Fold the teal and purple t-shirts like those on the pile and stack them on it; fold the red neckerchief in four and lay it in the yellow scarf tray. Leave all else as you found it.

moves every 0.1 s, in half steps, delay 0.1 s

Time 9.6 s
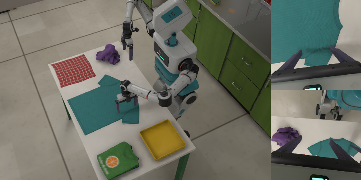C550 R483882664499600495536495407128e499803741 L483928566500600500589500545128e546847526

R441482500478544501500e519528537
R433480505474550496500e516538541
R426482510471554494500e512550542
R419486513469558492500e510558542
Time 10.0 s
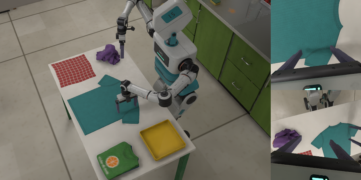C550 R471878665496597478503478403128e502811749 L483928565500600500589500545128e546847526

R417492517467562487500e509564538
R412498520466564483500e505574535
R412508522465564479500e500584530 L500498500
R413522518463564475500e495588522
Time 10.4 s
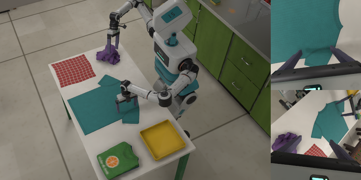C550 R452876668490590457457457421128e503825758 L483928566500600500589500545128e546847526

R416536510464562471500e490592513
R419550499465558465500e478596499
R426562483467554461500e468596485
R434574466472550458500e463588473
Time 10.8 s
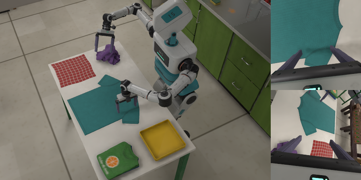C550 R434884671485577438418455464128e500846760 L483928566500600500589500545128e546847526

R441578445474544456500e454580457
R450584426480538455500e451572447
R460584408486534458500e445560434
R470578395491530460500e444548425
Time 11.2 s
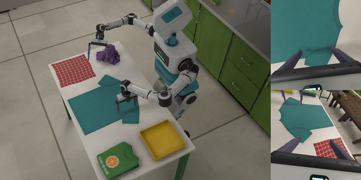C550 R421901660488569428401484502128e490865751 L483928566500600500589500545128e546847526

R480572386497526463500e443534417
R486564381502520468500e442520409
R493554380506518473500e447508406
R494544384511518479500e451496404
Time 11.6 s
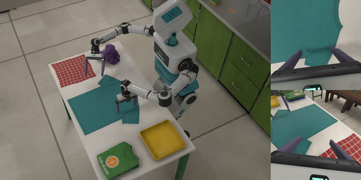C550 R416918635495569428403514520128e477873732 L483928566500600500589500545128e546847526

R495536394514516486500e457482407
R491524404515514492500e462474408
R488514415516514498500e470466413
R484506427518514503500e477460418
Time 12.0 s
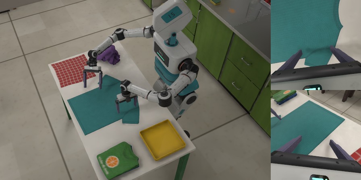C550 R414926611496576435409524533128e467870711 L483928566500600500589500545128e546847526

R479496436517514506500e485458423
R475488446515514510500e489458432
R474484456512514512500e493460438
R473480464510512514500e496462445
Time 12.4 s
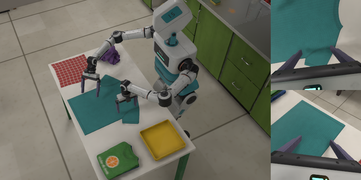C550 R410926596487583446412516545128e463862693 L483928566500600500589500545128e546847526

R474476470508510513500e498466453
R477476477507508511500e501470462
R480478483505506511500
R484482488503506508500
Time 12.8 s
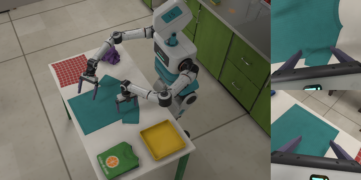C550 R404921590476585453415505553128e463854683 L483928566500600500589500545128e546847526

R491490493503504505500
hold
R498498500
hold
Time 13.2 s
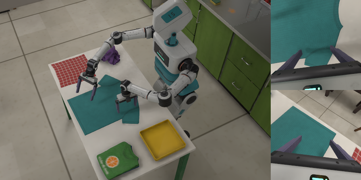C550 R402918588471585456417500555128e463852679 L483928566500600500589500545128e546847526

hold
R500504498
R493520489 L500504500
R487538478 L500508500
